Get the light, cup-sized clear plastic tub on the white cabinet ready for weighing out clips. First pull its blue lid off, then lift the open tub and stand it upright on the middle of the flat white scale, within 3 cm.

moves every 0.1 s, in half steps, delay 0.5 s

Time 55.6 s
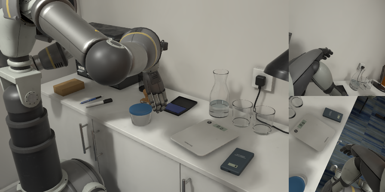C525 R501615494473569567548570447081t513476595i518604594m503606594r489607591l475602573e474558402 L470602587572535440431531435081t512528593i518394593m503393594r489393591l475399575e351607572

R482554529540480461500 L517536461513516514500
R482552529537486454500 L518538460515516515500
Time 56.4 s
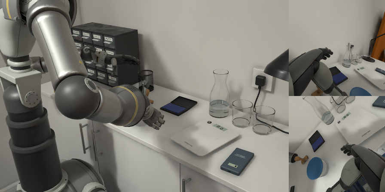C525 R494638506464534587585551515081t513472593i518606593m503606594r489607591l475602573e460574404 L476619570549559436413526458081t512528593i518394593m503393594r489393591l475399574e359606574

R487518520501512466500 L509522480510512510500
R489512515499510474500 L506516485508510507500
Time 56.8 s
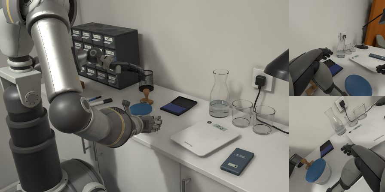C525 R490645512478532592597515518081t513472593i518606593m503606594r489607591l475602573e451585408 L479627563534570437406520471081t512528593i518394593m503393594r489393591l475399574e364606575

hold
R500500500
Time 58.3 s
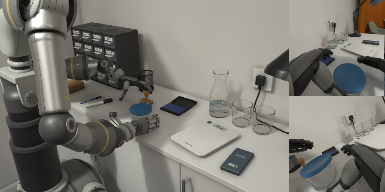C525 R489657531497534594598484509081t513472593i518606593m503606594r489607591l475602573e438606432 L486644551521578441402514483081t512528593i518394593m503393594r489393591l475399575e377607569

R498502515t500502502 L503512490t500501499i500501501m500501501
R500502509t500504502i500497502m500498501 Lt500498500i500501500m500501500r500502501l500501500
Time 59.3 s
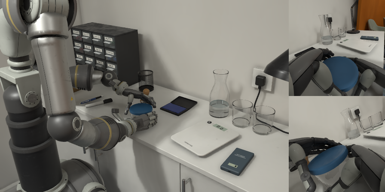C525 R489661543497534594598484509081t513480598i518599598m503599600r490599598l477595580e438610441 L489654544521578441402514483081t513525595i518398596m503397598r490397594l476402578e381608564

Rt500502501m500495501r500494502l500495503 Lt500495503i500505502m500499500r500502501l500499500
Rt500503502m500495501r500495501 Lt500479510i499514504m500503499
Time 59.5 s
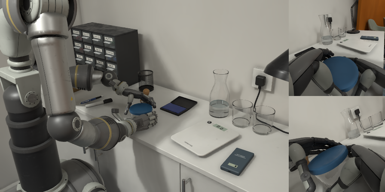C525 R489661543497534594598484509081t513481599i517600598m503598601r490598598l476595581e438610441 L489654544521578441402514483081t513524595i518399597m503398598r490399596l477406581e381608564

Rt500504502m500496500r500495500 Lt501463513i499524506m500509500
Rt500504502m500494500r500495500 Lt502458509i499528505m500513501
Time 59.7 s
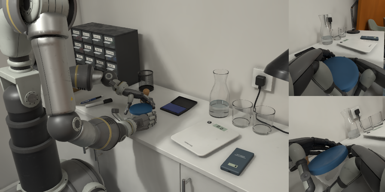C525 R489661543497534594598484509081t513484600i517600598m503593603r490594600l476591584e438610441 L489654544521578441402514483081t513526594i518404601m503406602r490407600l477413586e381608564

Rt500505502m500499500r500495500 Lt502463506i498531505m501516502r500501500
Rt500501500i501496502m500499500r500501500 Lt501461503i498536506m501520503r500504500l500501501
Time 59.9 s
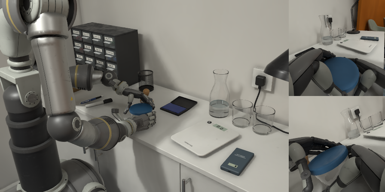C525 R489661543497534594598484509081t513485601i517600598m503590605r490591602l476587586e438610441 L489654544522578441403514483081t513527593i518404601m503408604r490414602l477416588e381608564

Rt500517504i500489505m500494501 Li497537506r500506500l500503501
Rt501536503i500480507m500488501 Lm501521502
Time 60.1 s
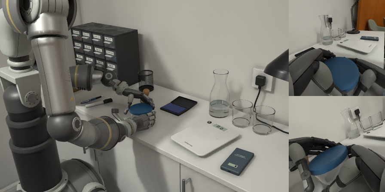C525 R489661543497534594598484509081t512486601i517600598m503588605r490588602l476586587e438610441 L489654544522578441403514483081t513523596i518405601m503407603r490412602l477414587e380608564

Rt502550497i500474506m500483500 Lt500464501i496538505m502523501r500507501
Rt501548496i501479504m500482499
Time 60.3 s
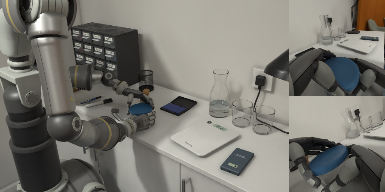C525 R489661543497534594598484509081t512488603i517600598m503586605r490585602l476585587e438610441 L489653544522578441403514483081t514514601i519406602m503409603r490411602l477414587e380608564

Ri502482504m500480500l500499501 L502510497501500503500t501466501i495534504m502525501r502508501
Rt499546496
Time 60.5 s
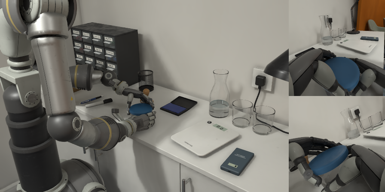C525 R489661543497534594598485509081t513488603i517600598m503587605r490584602l476585587e438610441 L489653544522578441403514483081t514512602i519406602m503409604r490413602l477415587e380608564

L502508497
hold
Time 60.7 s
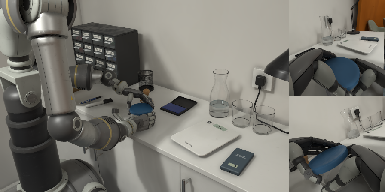C525 R489661543497534594598485509081t514494604i516592602m503586605r490585602l477585587e438610441 L489653544522577441403515483081t513508603i521409604m502407605r489414602l477417588e380608564

Lt500467501m502527501r503509502
Rt498545496i502482504
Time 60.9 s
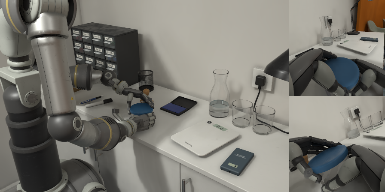C525 R489661543496534594598485509081t514495605i516591601m503587605r490586602l477586587e439610441 L489653544522577440403515483081t513508603i521409604m503406605r488414602l477417588e380608564

hold
hold
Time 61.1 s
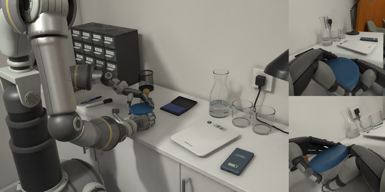C525 R489661543496534594598485509081t514495605i516591601m503587605r490586602l477585587e439610441 L489653544522577440403515484081t514509603i521409604m503406605r488414602l477417588e380608564

L502504497
L502502497t500468501i494534504
R498502503t497545496i503483504m501479499 L502500497
L500498496t501468501i493533503m503528500r503510502
R498504503 L501496498
L501494498
L504494497
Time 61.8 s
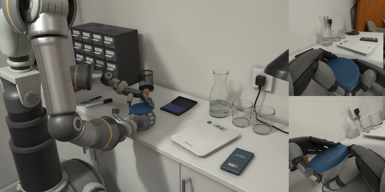C525 R489661543496533594599486509081t514495605i516591601m503587605r490586602l477585587e439610441 L489653544522577440403515484081t513508603i521410604m503406605r488414602l477417588e380608564

R498506503 L504492497
Rt494545496i502484504l499498501 L501490498r504511502
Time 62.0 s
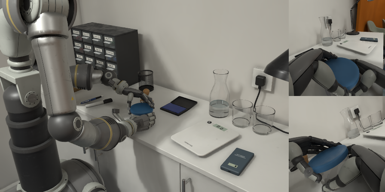C525 R489661543496533594599486509081t514495605i516591601m503587605r490586602l477585587e439610441 L489652544522577440403515483081t513509603i521411604m502406605r488414602l477417588e380608564

L501488498
L503486499
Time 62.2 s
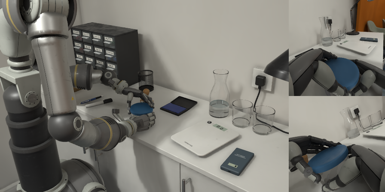C525 R489661543496533594599486509081t514495605i517591601m504587605r490586602l477585587e439610441 L489652544522577440403515483081t512509603i520411604m502406605r488413603l477417588e380608564

Rm498476500l499500500 L503488499
L504490497i495525502m504530500r505512502
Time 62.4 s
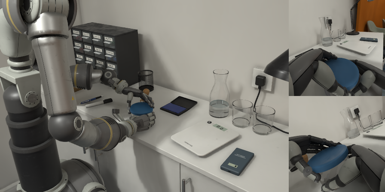C525 R489661543496533594599486509081t515495605i517591601m505587605r490586602l477585587e439610441 L489652544522577440403515483081t512508603i519412605m502406605r488414603l477417588e380608564

L504486497
R499504502 L501478498
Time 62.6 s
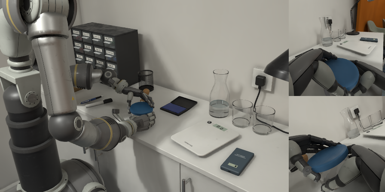C525 R489661543496533594599485509081t515495605i518591601m505587605r490586602l477584588e439610441 L489651544522577440403515483081t512509603i519412605m502406605r488413603l477417588e380608565

R499502502t499544496r500499500 L500468500t495468501i495518501m505531500r504513502
Rt500543496r500492501 L497462505
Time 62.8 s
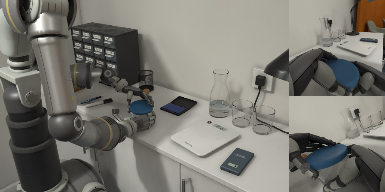C525 R489661543496533594598485509081t511496605i518592601m505588605r490586602l477583588e439610441 L489650544522577440402514483081t515509603i519416606m501406605r488413603l477417588e380608565

Ri500484504l500501500 L492452514i496512500m505533499
R499504497r500496501 L480454528t494467500
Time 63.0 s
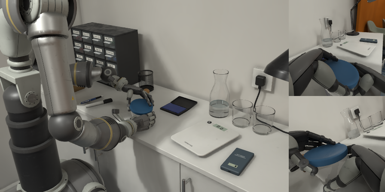C525 R489661543496533594598485509081t511496605i518592601m505588605r490586602l477584588e439610441 L489649544521577440402514483081t517508603i518419607m501407605r488414603l477417588e380608565

Rt501543496m499475499r501498501 L470464538t495467500m505537499r500500499
L462480543i498510500r499495499
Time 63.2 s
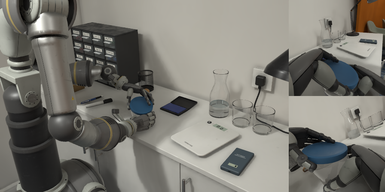C525 R489661543496533594598485509081t511497605i519592601m504588605r490586602l477584588e438610441 L489646543521578440402514483081t517509603i517425608m501406605r491415603l477417588e379608565

Ri500484504r501493501 L465490542t498468500i498508500m505537500r498497499
L478496527m504535501r498501499
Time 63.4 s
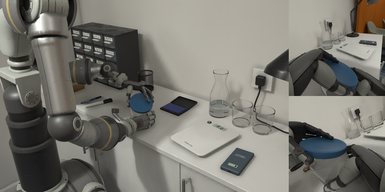C525 R489660544497534594598484509081t511497605i519592601m505589605r489585602l477584588e438610442 L488641544521578441402514483081t517508604i517426608m502405605r491418604l477417588e378608567

L492498509
Lt501468500m503538500r500499499
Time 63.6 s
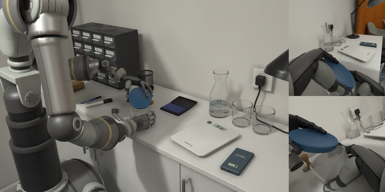C525 R489661543497534594598484509081t511497605i518592601m504589605r489586602l477584588e438610441 L486637547522578441402514483080t513507604i516427608m502404604r492425605l477417588e375607570

R500500500 Lm503539500r500493499
Rt501539498i501486504m499475500r501495501 L499500502t501472501i497506500m503529502r500494499
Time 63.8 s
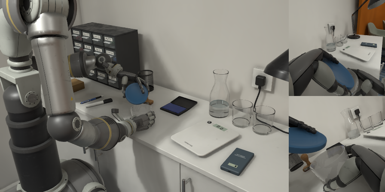C525 R489661543497534594598484509081t512497605i518593601m504589605r490586602l477584588e438610441 L482635552522578441402514483080t511507604i516427608m503403604r491422604l477417588e371607573

Rt500534499i501489503m498477500 L494498506498496499500t501477501i497503500m503528502
R502496501t500530500i501491503m498478500r501496501 L486494513497492498500t501481502i497501500m503527503r500502500
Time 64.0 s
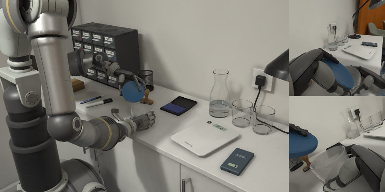C525 R489661543497534594598484509081t512497605i518592601m504589605r490585602l477584588e438610441 L480635554522578441402514483080t511507604i517426608m503403604r490422604l477417588e370606573

R503486499t499527501i501493503m499479501 L479494521493488496500t501484502i497500500m503526503
R505474496t499525501i501494502m499480500 L475494525490482494500t500486501i497499500r500501500
